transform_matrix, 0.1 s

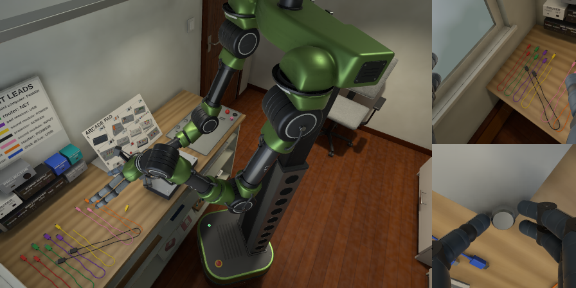R 502 -168 64, -1 1 -100, 7 100 1, 28, tips 0 -23 145, 12 22 146, -12 23 146. L 597 166 522, 85 5 -53, -16 -93 -34, 126, tips 0 75 145, 12 -75 147, -12 -74 146. Base. Camera 421 667 1184, -22 -66 -72, -97 24 7
right matrix: -0.997 0.072 -0.007 0.502 0.072 0.997 0.011 -0.168 0.008 0.010 -1.000 0.064; gripper: 0.028; thumb: 0.000 -0.023 0.145; index: 0.012 0.022 0.146; middle: -0.012 0.023 0.146
left matrix: 0.504 -0.157 0.849 0.597 -0.371 -0.928 0.048 0.166 0.780 -0.339 -0.526 0.522; gripper: 0.126; thumb: 0.000 0.075 0.145; index: 0.012 -0.075 0.147; middle: -0.012 -0.074 0.146
base: 0.000 0.000 0.000

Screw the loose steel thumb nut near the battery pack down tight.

right matrix: -0.805 -0.593 -0.002 0.502 -0.593 0.805 0.001 -0.169 0.001 0.002 -1.000 0.064; index: 0.012 0.021 0.146
left matrix: 0.504 -0.157 0.849 0.597 -0.372 -0.927 0.049 0.166 0.780 -0.340 -0.526 0.522; index: 0.012 -0.074 0.147
